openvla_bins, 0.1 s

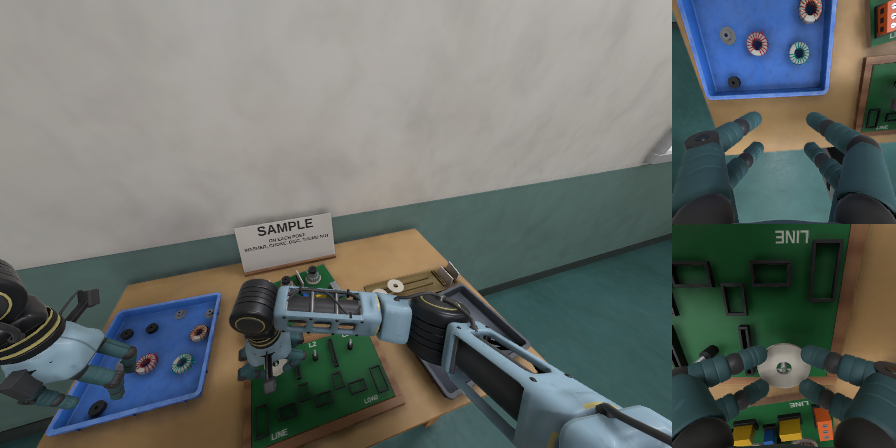R -133 314 499, 0 81 59, -96 17 -24, 27, tips 19 -21 109, 19 22 109, -19 22 109, -19 -22 109. L -372 252 354, 0 81 58, 98 -11 15, 44, tips 19 30 131, 19 -30 131, -19 -30 131, -19 31 131. Base. Camera 587, 0 -81 -58

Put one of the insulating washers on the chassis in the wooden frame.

128 133 131 128 128 128 28 128 128 128 128 128 128 128 128 128 128 128 128 128 128 128 128 128 128 102 128 128 128 128 128 128 128 128 128 128 128 128 128 128 128
